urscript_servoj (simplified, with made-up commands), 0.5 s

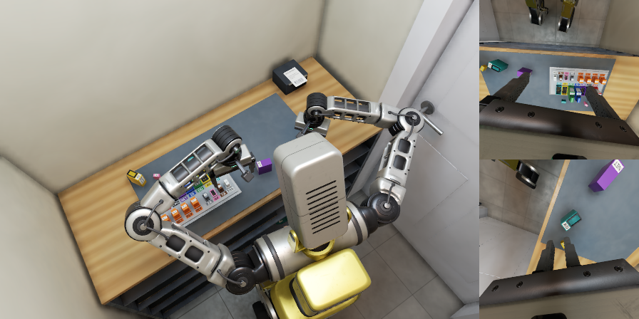R joints 100 50 -86 110 -80 99 -75, 410 -202 185, 0 0 -100, 70 72 0, 20. L joints 135 39 -96 111 -49 99 -106, 318 125 328, 0 0 -100, 0 100 0, 110. Torso joints 415. Base. Camera -150 233 1301, 46 -13 -88, -39 -92 -6
right: servoj([1.7431, 0.8801, -1.4982, 1.9165, -1.3999, 1.7267, -1.3152])
right: rq_move(210)
left: servoj([2.3560, 0.6735, -1.6685, 1.9358, -0.8542, 1.7199, -1.8543])
left: rq_move(0)
set_torso([0.415])
set_base([0.000, 0.000, 0.0000])

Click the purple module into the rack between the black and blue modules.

right: servoj([1.7436, 0.8785, -1.4986, 1.9161, -1.3997, 1.7278, -1.3140])
left: servoj([2.3565, 0.6754, -1.6681, 1.9377, -0.8546, 1.7191, -1.8540])
set_base([0.000, 0.000, -0.2833])
